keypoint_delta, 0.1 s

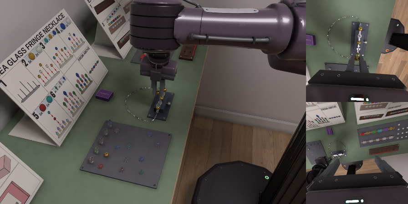R 10 364 982, 0 100 0, 35 0 94, 110. L 21 627 723, 0 100 -1, 97 0 -26, 13. Camera 724, 0 68 73, 100 -1 0

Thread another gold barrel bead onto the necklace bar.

R500500500500499500500499500 L507503513488499503513499497
